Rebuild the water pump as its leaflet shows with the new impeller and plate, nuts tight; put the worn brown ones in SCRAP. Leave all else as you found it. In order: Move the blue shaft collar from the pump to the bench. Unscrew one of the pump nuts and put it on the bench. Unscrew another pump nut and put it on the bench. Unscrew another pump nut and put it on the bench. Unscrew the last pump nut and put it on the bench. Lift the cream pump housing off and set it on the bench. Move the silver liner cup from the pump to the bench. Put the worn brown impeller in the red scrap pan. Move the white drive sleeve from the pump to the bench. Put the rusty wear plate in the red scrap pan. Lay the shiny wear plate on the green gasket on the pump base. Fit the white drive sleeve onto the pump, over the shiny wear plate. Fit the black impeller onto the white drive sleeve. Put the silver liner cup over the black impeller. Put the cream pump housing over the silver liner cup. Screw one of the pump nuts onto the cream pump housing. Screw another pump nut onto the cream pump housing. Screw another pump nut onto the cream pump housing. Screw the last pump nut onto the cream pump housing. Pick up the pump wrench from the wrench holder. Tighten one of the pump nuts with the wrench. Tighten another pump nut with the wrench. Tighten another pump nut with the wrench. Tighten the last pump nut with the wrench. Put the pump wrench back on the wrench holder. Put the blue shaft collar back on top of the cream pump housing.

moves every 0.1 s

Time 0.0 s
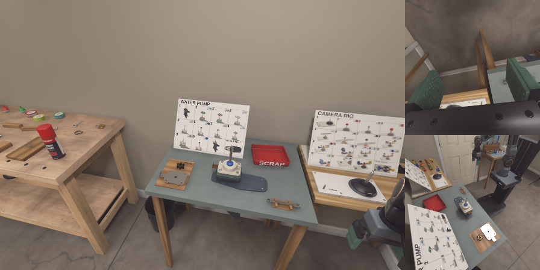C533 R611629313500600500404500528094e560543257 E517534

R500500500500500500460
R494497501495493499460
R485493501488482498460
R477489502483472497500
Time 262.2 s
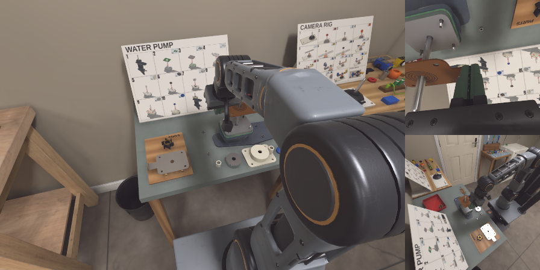C548 R513601370489591539403500474001e534535270 E486549

R501458501
R503466505
R507476512
R514490525500499500500
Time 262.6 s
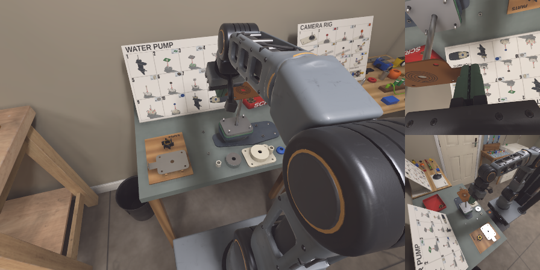C548 R514587372489591539403500474001e534535270 E486549

R520503536500498499500
R525515545500497499500
R528523549
R530529550501498500500
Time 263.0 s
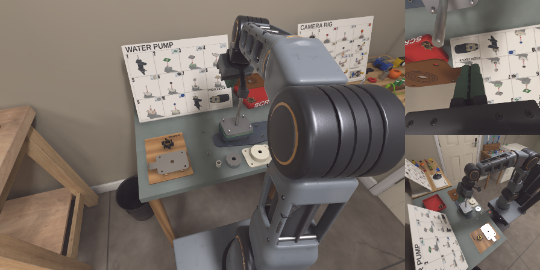C548 R524591390488592538404500471001e533537287 E486549

R529532549501498500500
R528533547501497500500
R528534547
R528534548501498499500
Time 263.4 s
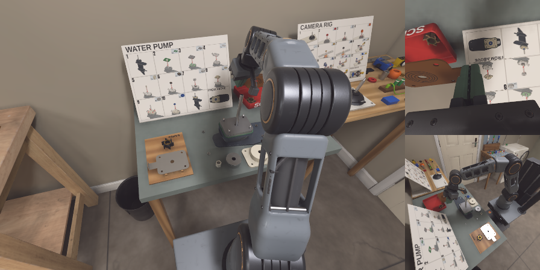C548 R536605410486592538406499467001e537546308 E486549

R528534549501497499500
R527534548
R527534547501498500500
R525533545501498500500
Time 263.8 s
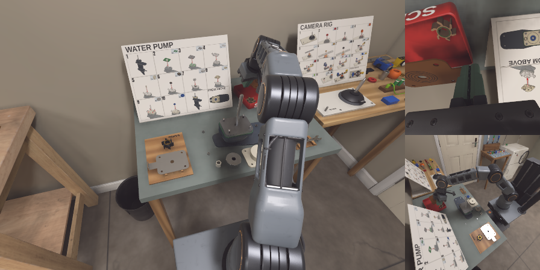C548 R547619430485592537407499464001e543563328 E486549

R522533541501498499500
R513531530501499499500
R504528518
R500521509
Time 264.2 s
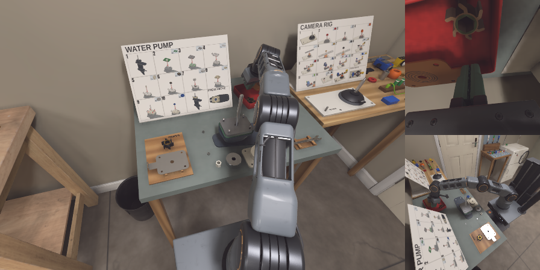C548 R553632442484592537408500462001e547584341 E486549

R500516503
R500514501
R500514500
R500514500
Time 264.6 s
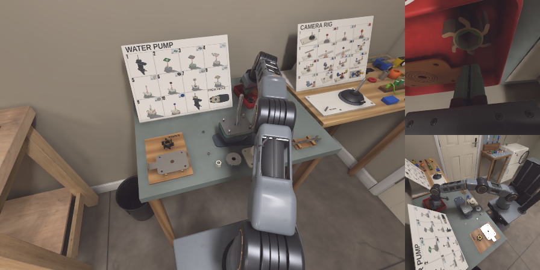C548 R553639444484591537408500462001e547587342 E486549

R500512500
R500507500
hold
hold
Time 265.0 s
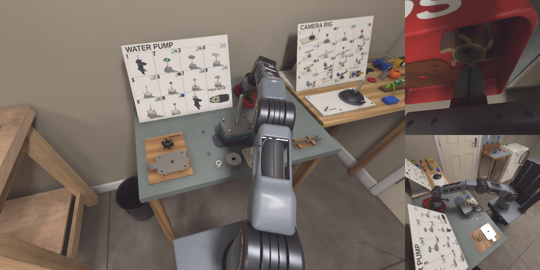C548 R553642444485591538408500462001e547587342 E486549

hold
R500501500
R500502500
hold
hold
R500501500
R500500500500500500511
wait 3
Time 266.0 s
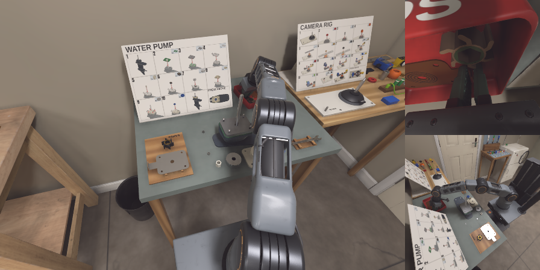C548 R553642444485591538408500462012e547587342 E486549

R500500500
hold
hold
R500490500
R500480499
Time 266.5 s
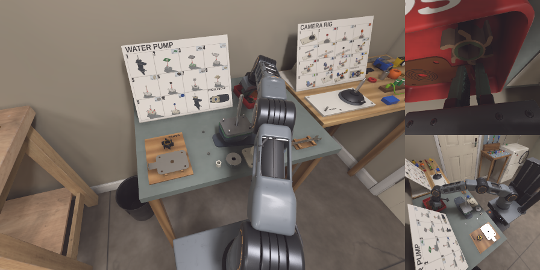C548 R553640444485591538408500462012e547587342 E486549

R499473496
R498472491499500500510
R491469481498500500500
R482466473497501499500
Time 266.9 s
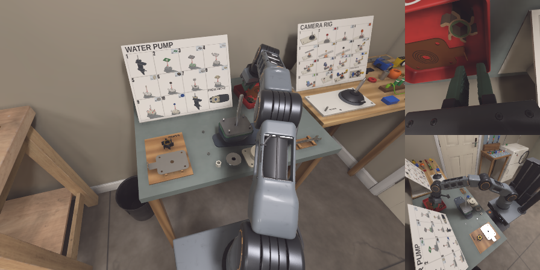C548 R551628438485592536407500462020e545578338 E486549

R473464465496501498500
R468465461495501498500
R466464458495501498500
R465465457495502498500
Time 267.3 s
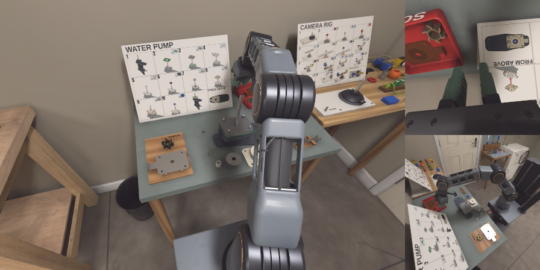C548 R538613421488594531407501464022e539558324 E486549

R463470457494502498500
R461476456494501499500
R458485455494501499500
R455494454494502498500
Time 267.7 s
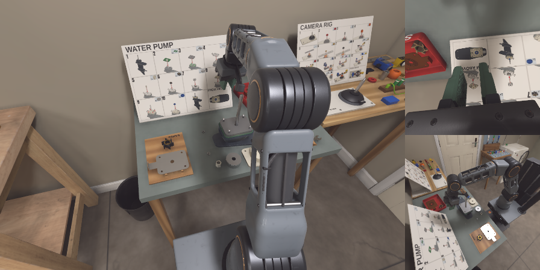C548 R521604403491597525406500466022e532546309 E486549

R454505455494502498500
R454513456494501498500
R454517456494501499500
R453519457494501499500
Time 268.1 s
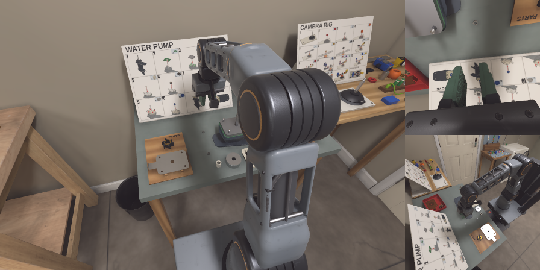C548 R502610384494598517405500469022e527541298 E486549

R454519458495502499500
R454519458495502499500
R454519457495501499500
R454519457494501499500
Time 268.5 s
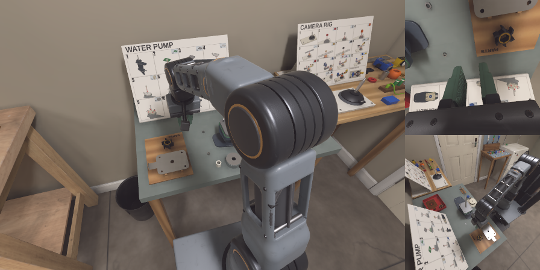C548 R483617367497599511404500471022e523539292 E486549

R454519457494501499500
R454520458494502499500
R454519458495502499500
R456519459495501499500
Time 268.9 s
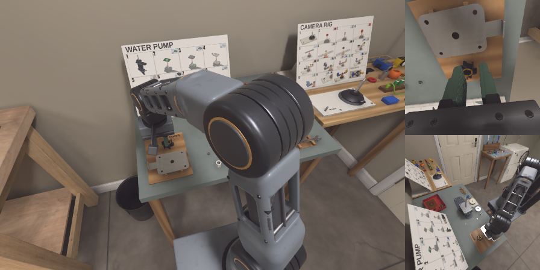C548 R464625349499600504404500473022e517540290 E486549

R465515467496501499500
R474511477497501499500
R486505488
hold
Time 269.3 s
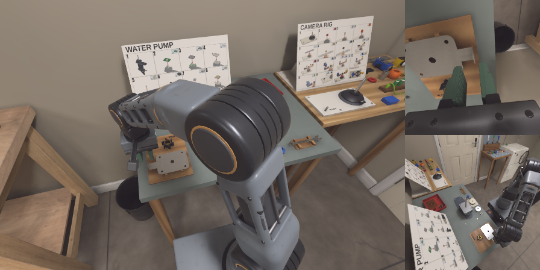C548 R456629341501600501403501474022e511542290 E486549

hold
R500500500
R499502500
R499510498
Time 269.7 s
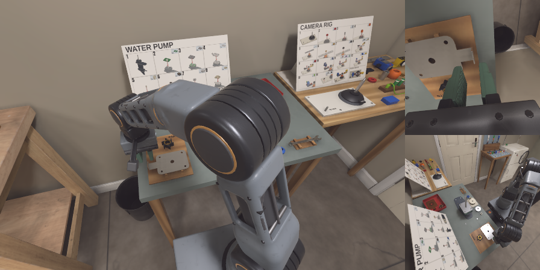C548 R455630341500600501403500474022e511542290 E486549

R500518496
R500521495
R500519497
R500517498
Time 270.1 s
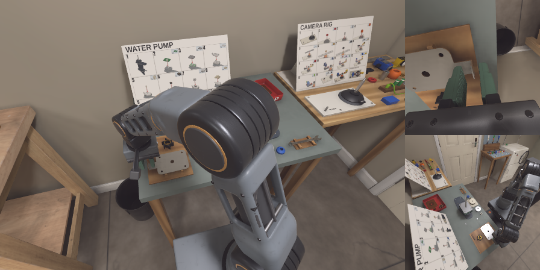C548 R455638339500600501403500474022e509543292 E486549

R500515499
R500509500
R500503500499500500478
hold
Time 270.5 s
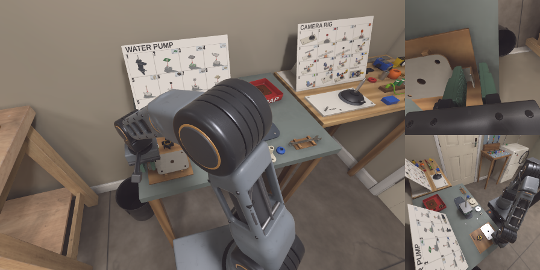C548 R455641339500600500403500474022e507544293 E486549

hold
hold
hold
hold
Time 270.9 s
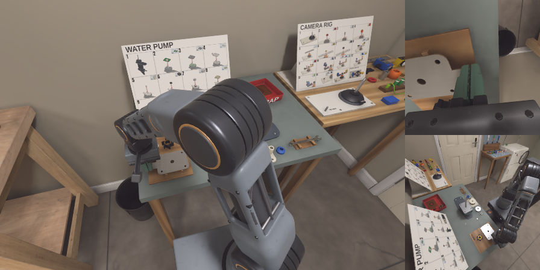C548 R455641339500600500403500474001e507544293 E486549

hold
hold
R500492500
R501484501
R507472505
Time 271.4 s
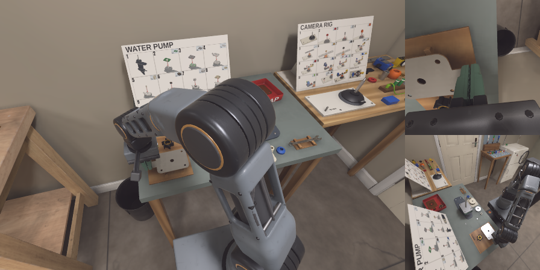C548 R455638339500600500403500474001e509543292 E486549

R514463510
R525458517
R535458523
R540459526
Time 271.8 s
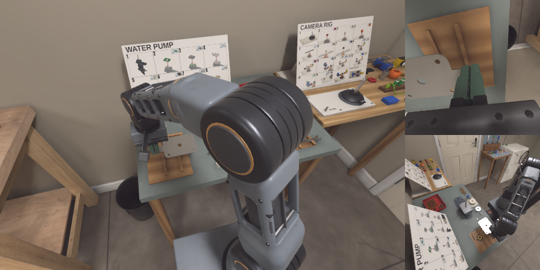C548 R465622345500600500403500474001e517540288 E486549

R540458527
R540458527
R541458527
R541458527
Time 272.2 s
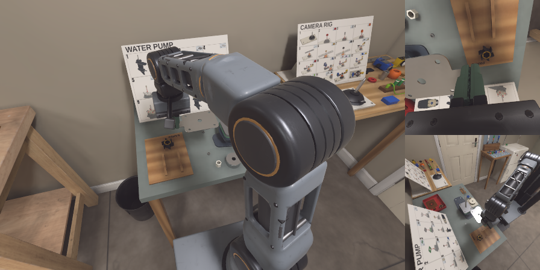C548 R482604356499600499403499474001e524538286 E486549

R539460526
R531468521
R522478515
R512488508
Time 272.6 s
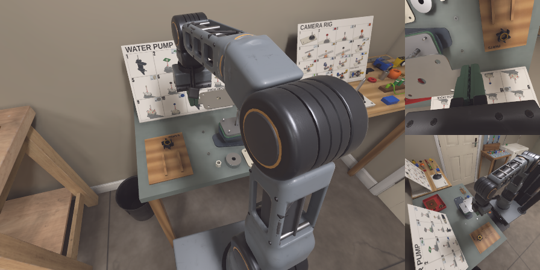C548 R495591365500600499403499474001e527538287 E486549

hold
hold
hold
hold
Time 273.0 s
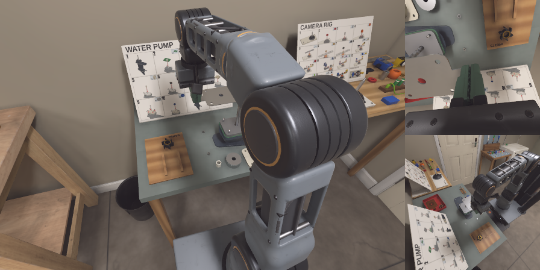C548 R496590366500600499403500474001e527538287 E486549

R512500504
R525500507501500499500
R534499509
R533499508
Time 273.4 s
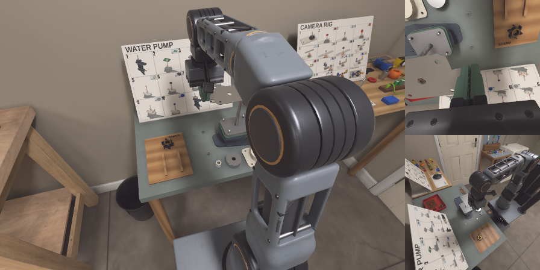C548 R504590368500600500403500474001e528538287 E486549

R527503507500500499500
R519507505
R509511502
R503512500
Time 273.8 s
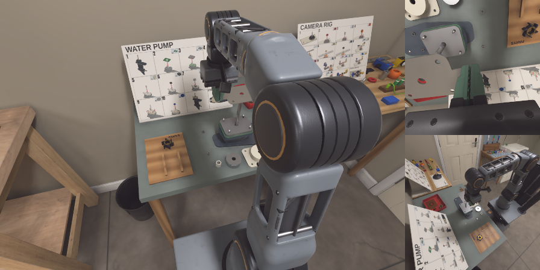C548 R513593370501600500403501474001e530538288 E486549

R500508500
hold
hold
hold
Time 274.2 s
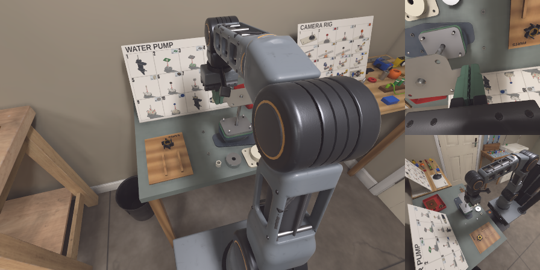C548 R513595370501600500403501474001e530538288 E486549

R500511500
R500523499
R500532500
R500535500
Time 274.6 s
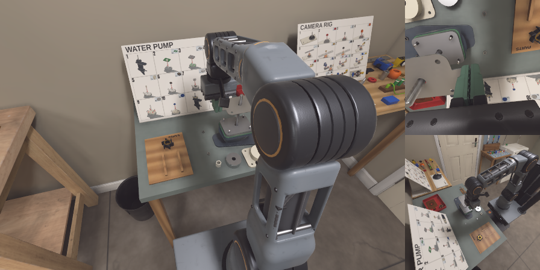C548 R513605370501600500404501474001e530538289 E486549

R500538499
R500538499
R500533499
R499527499
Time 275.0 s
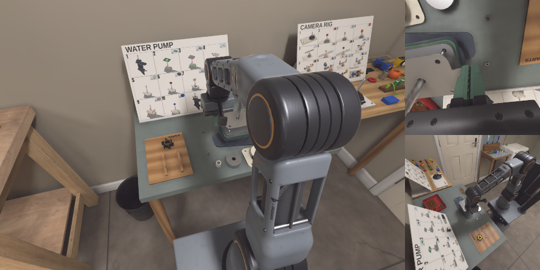C548 R513620370501600500404501474001e529539293 E486549

R499519500
R499513499
R499510499
R500508499
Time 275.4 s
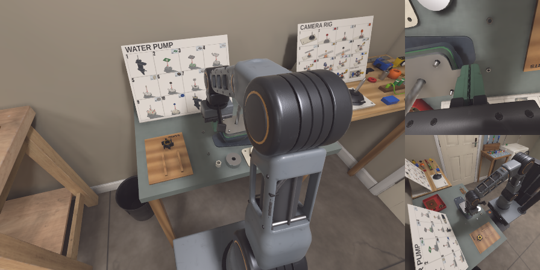C548 R513626370501600500404501474001e528540295 E486549

R500505499
hold
hold
R499501499
R499502499
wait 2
R499501499
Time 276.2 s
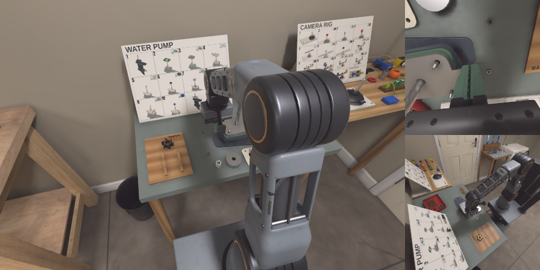C548 R513627370502600500404502474001e528540296 E486549

R499501499500500501513
hold
hold
hold
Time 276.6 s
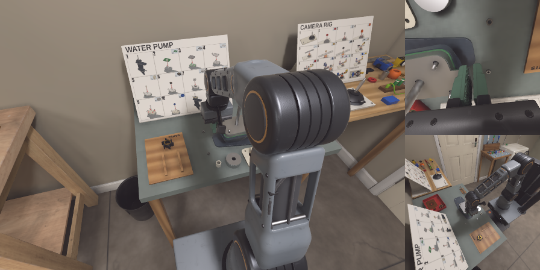C548 R513627370501600500404501474011e528540296 E486549

R500500500
hold
hold
hold
R500492500
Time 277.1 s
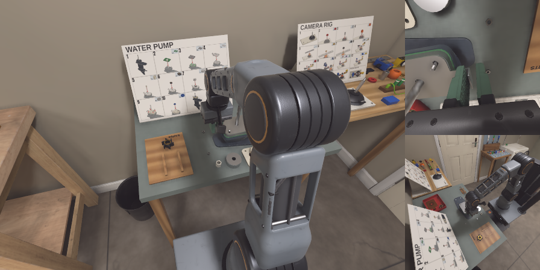C548 R513627370501600500404501474014e528540296 E486549

R500483500499500500522
R501478497498497499500
R501480493495492497500
R501488487491484494500
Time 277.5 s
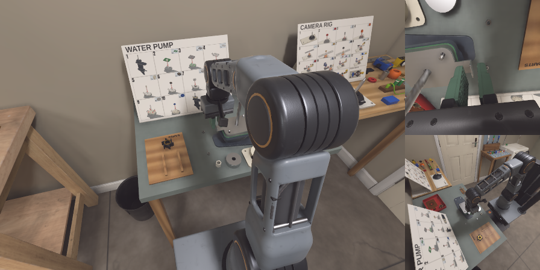C548 R513619368503600497405501469022e529539293 E486549

R502497481487478492500
R502504476484473490500
R502506474484470488500
R501508475485469485500
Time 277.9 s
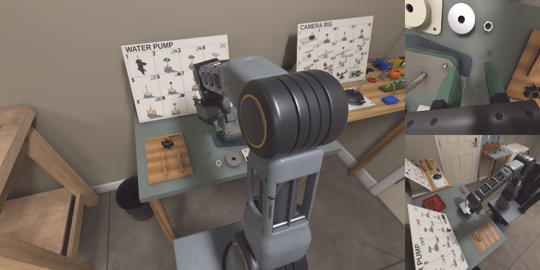C548 R514620359521596481424504436036e526540294 E486549

R500509477487469483500
R498511480490470481500
R496512482492470479500
R494512484494470479500
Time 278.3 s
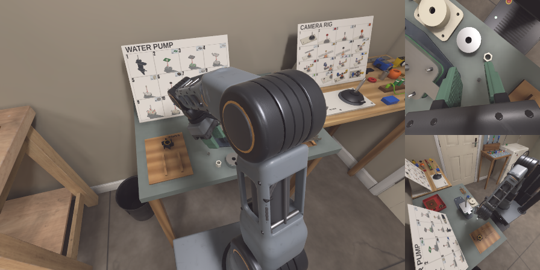C548 R513624350554582483461508408036e520541295 E486549

R493512485495470479500
R493512485495469479500
R492512486495470479500
R493510488496474482500
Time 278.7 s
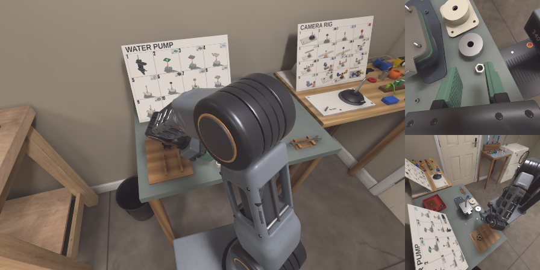C548 R510629344579561508506505400036e512542294 E486549

R494508491497480486500
R497505495498488492500
hold
hold
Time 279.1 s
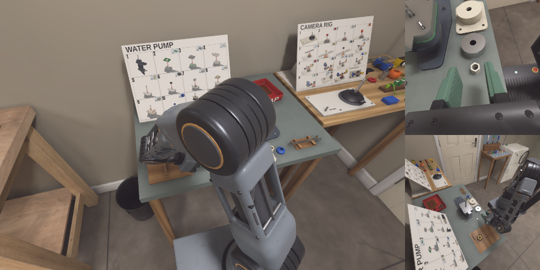C548 R508631342584550523526500404036e508543293 E486549

hold
R508507502500501500500
R517515504500502500500
R520518504500502500500
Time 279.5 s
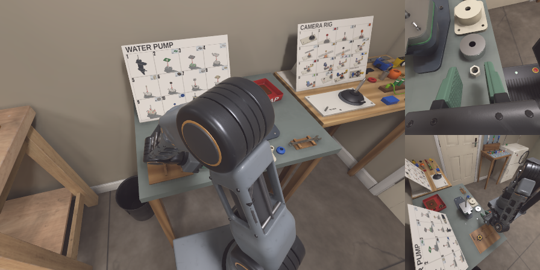C548 R512634343584550522525500403036e508544295 E486549

R518516504
R515514504
R514512503
R508508501
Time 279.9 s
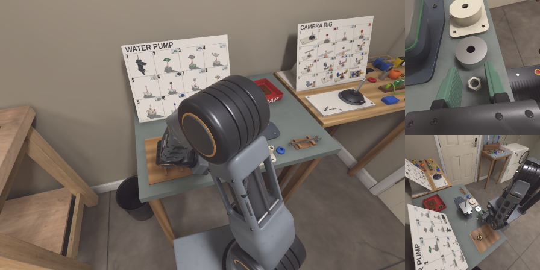C548 R519640344584550521524500403036e508546299 E486549

R503503500500501500464
hold
hold
hold
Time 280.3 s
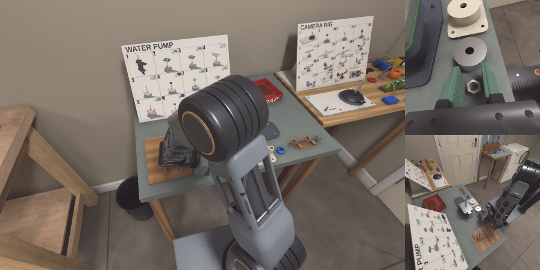C548 R519641344584550520523500403024e508546299 E486549

hold
hold
hold
hold
R500490500
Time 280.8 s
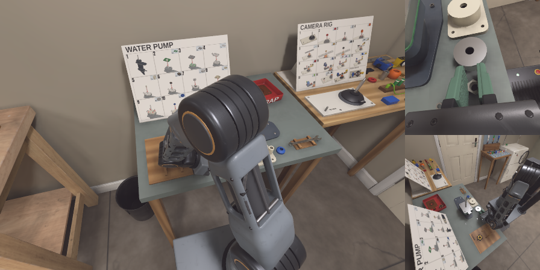C548 R519641344584550520523500403016e508546299 E486549

R500478502
R502463508
R504453517500499500500
R506447526
